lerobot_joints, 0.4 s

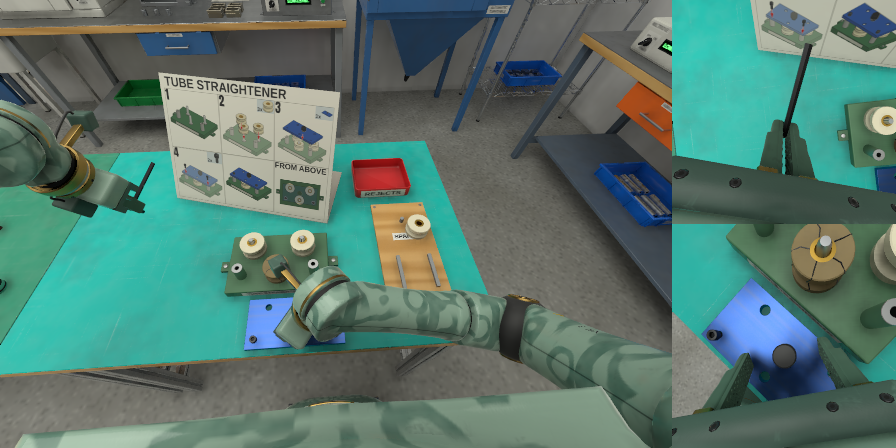R joints 37 13 -76 118 57 -109 -115, 304 64 30, 24 33 -91, 82 -58 1, 75. L joints 63 70 -58 119 94 -97 55, 476 345 178, 37 1 -93, -33 -94 -14, 5. Torso joints 348. Base. Head -4 54. Camera 135 -5 555, 59 -4 -81, -7 -100 0
{"right_j1.pos": 37.1, "right_j2.pos": 12.7, "right_j3.pos": -76.1, "right_j4.pos": 118.2, "right_j5.pos": 57.3, "right_j6.pos": -109.1, "right_j7.pos": -114.6, "right_grip.pos": 69, "left_j1.pos": 62.8, "left_j2.pos": 70.1, "left_j3.pos": -57.7, "left_j4.pos": 119.1, "left_j5.pos": 94.2, "left_j6.pos": -96.7, "left_j7.pos": 54.6, "left_grip.pos": 5, "t1.pos": 348.0, "forward.pos": 0.0, "left.pos": 0.0, "turn_left.pos": 0.0, "pan.pos": -3.9, "tilt.pos": 54.0}

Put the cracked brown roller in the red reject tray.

{"right_j1.pos": 37.6, "right_j2.pos": 12.6, "right_j3.pos": -75.7, "right_j4.pos": 119.0, "right_j5.pos": 58.7, "right_j6.pos": -110.5, "right_j7.pos": -113.7, "right_grip.pos": 68, "left_j1.pos": 62.8, "left_j2.pos": 70.1, "left_j3.pos": -57.7, "left_j4.pos": 119.1, "left_j5.pos": 94.2, "left_j6.pos": -96.7, "left_j7.pos": 54.6, "left_grip.pos": 0, "t1.pos": 347.9, "forward.pos": 0.0, "left.pos": 0.0, "turn_left.pos": 0.0, "pan.pos": -3.9, "tilt.pos": 54.0}
